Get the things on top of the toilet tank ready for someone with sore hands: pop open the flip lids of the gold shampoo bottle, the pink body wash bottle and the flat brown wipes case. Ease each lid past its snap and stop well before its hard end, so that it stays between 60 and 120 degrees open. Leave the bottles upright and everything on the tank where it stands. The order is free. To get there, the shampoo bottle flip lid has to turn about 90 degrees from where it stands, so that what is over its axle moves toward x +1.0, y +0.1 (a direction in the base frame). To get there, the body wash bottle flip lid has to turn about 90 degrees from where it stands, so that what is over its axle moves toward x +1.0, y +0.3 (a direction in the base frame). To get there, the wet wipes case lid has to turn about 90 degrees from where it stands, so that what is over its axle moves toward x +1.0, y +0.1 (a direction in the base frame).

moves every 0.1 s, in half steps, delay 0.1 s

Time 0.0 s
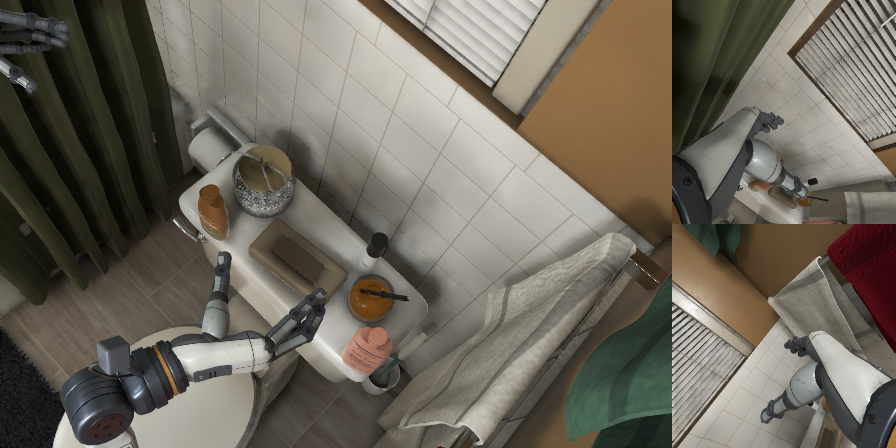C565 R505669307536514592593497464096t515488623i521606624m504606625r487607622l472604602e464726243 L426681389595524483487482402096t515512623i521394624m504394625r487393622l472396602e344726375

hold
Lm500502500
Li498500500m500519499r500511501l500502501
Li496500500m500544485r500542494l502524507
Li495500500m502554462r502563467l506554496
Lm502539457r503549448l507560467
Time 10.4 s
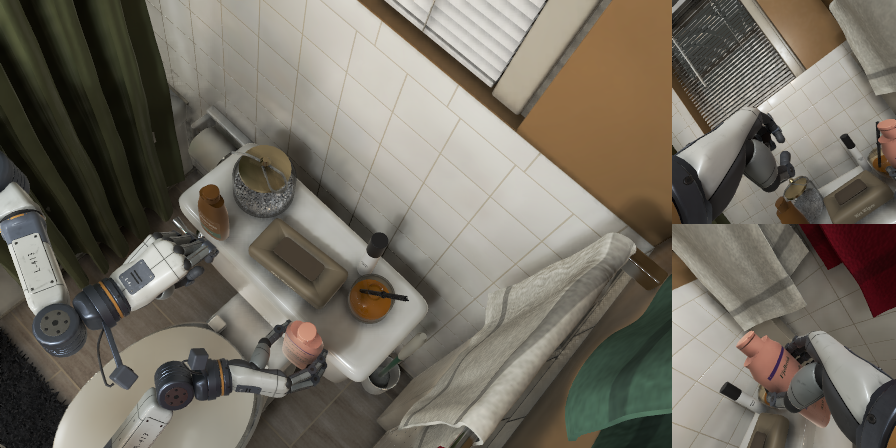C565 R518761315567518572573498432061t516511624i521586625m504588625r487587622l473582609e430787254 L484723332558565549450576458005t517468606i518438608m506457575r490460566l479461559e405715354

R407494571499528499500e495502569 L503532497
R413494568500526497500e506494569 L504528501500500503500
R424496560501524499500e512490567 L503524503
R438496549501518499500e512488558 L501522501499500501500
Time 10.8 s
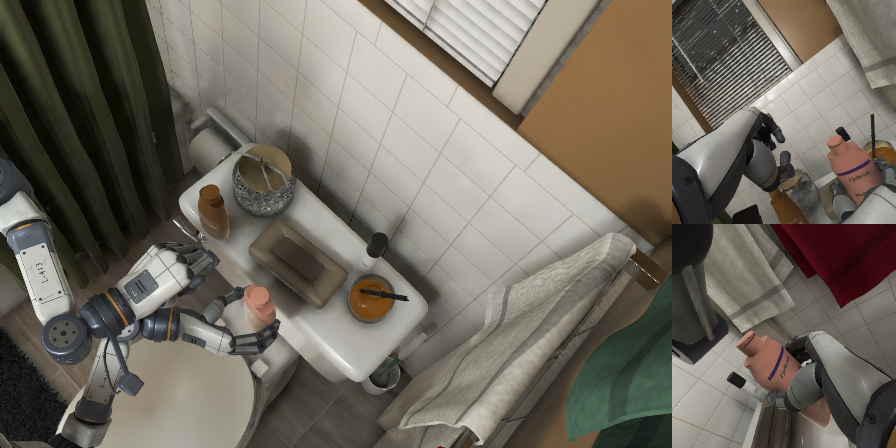C565 R500761328581518556557498418061t516511624i521586625m504588625r487587622l473582609e430786268 L484730331557566549449575458005t517468606i518438608m506457575r490460566l479461559e405719354

R454496536500512497500e506490547 L501518501
R470496524499508499500e498494533 L503516500499500501500
R487496513 L501514501
L501510501
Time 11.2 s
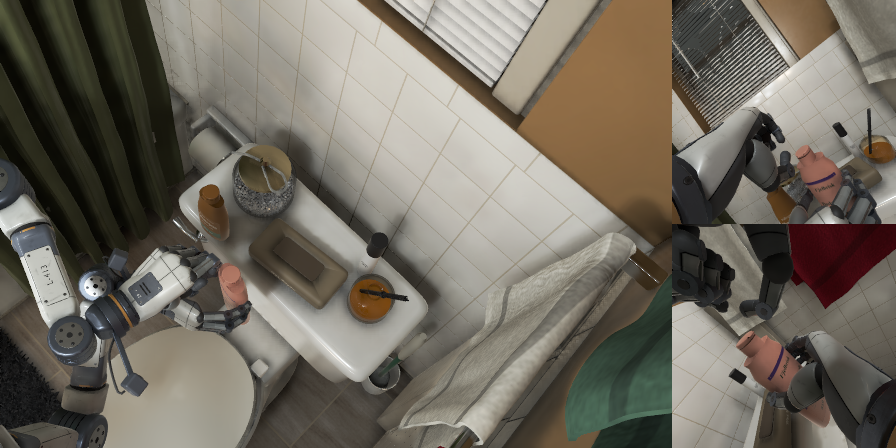C565 R491761334586517548549497413061t516511624i521586625m504588625r487587622l473582609e430785275 L485734332556567548449574457005t517468606i518438608m506457575r490460566l479461559e405721354

hold
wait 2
L500500500
L501504504
L504508507
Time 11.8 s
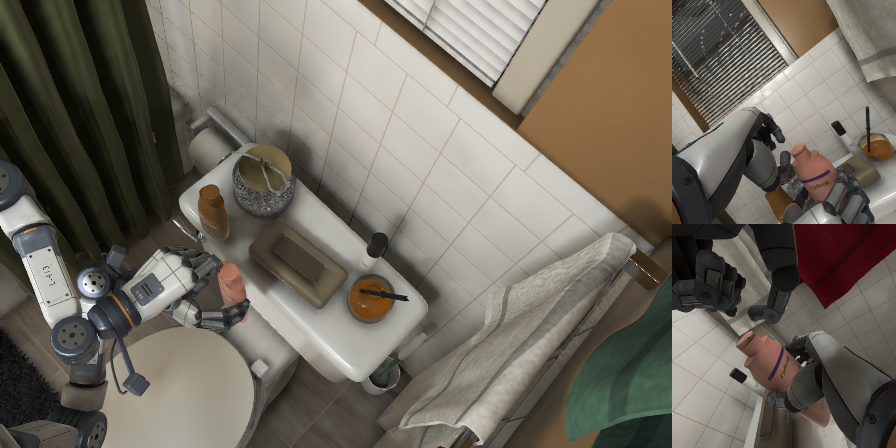C565 R491760334586517548549497413061t516511624i521586625m504588625r487587622l473582609e430785275 L485735332556567548449574457005t517468606i518438608m506457575r490460566l479461559e405721354

L504508507497500500500
L501508507
L503508506
L504508504
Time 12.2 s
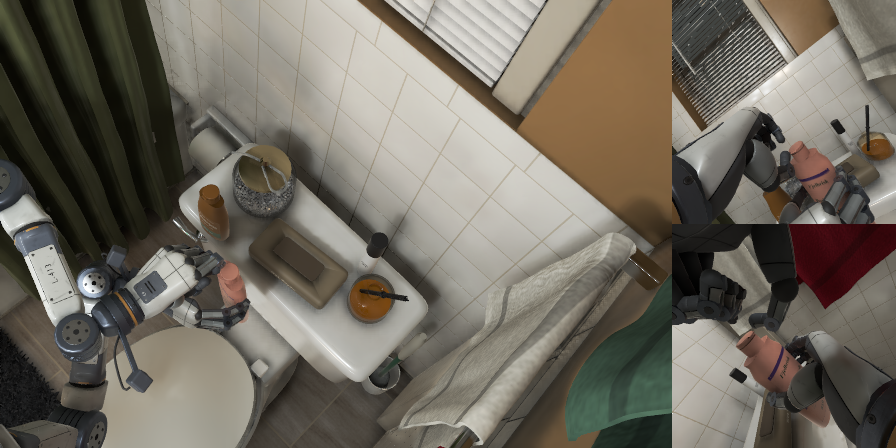C565 R491760334586517548549497413061t516511624i521586625m504588625r487587622l473582609e430785275 L486737334556568547448574456005t517468606i518438608m506457575r490460566l479461559e404722355

L506510503
L506510503
L500500500
L496496499
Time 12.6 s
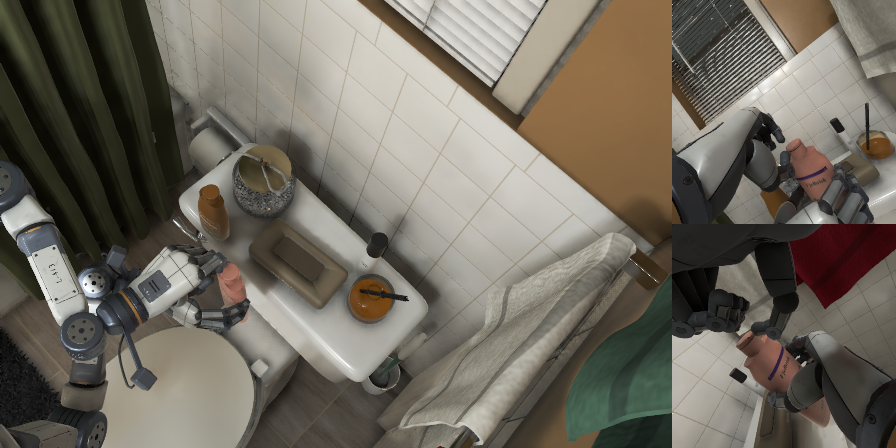C565 R492760334586517548549497413061t516511624i521586625m504588625r487587622l473582609e430785275 L487739334556568548448574456005t517468606i518438608m506457575r490460566l479461559e405723355

hold
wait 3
L499498499
L499494499497500503500t500496500i500504500
L499492499496502504500t501495498i501505498m500500499r500500499
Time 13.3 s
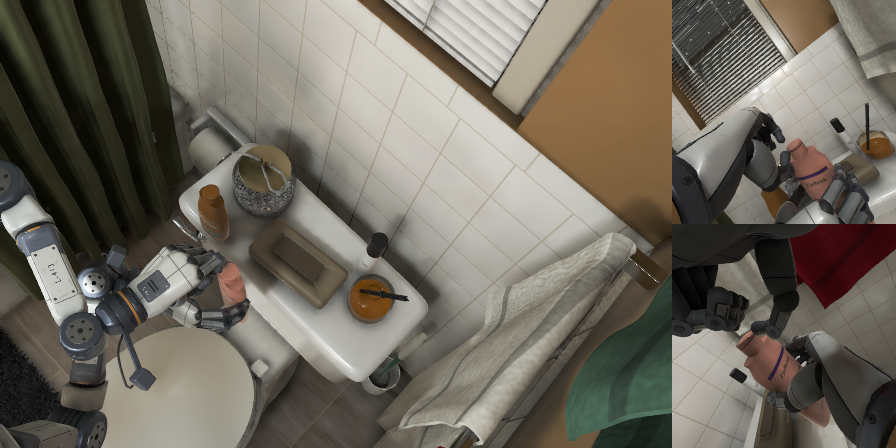C565 R491760334586517548549497413061t516511624i521586625m504588625r487587622l473582609e430785275 L486738334556568547448573456005t517468606i518438608m506457575r490460566l479461559e404723355

L500494500494502506500t500497500i500503500r499500500
L500494500496500507500t501496498i501505498m500500499r500500499l500500499
L500494500496500507500t500500501i500500501m500500501r500500501l500500501
L500492500494500506500t500498498i500504498m500499500r500500499l500500499
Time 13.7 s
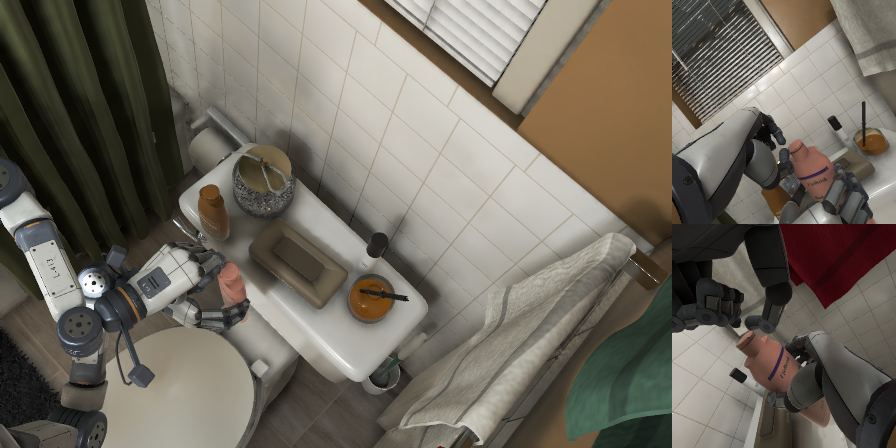C565 R491760334586517548549497413061t516511624i521586625m504588625r487587622l473582609e430785275 L486737334553572544445569454000t518462605i519444607m506457573r490460565l479461559e404722355

L501492501496500504500t500503501i500499501m500500501r500500501l500500501
L500492500t500501501i500498501e500490500
L500494500e500484500
Re500502500 L500494500e500480497
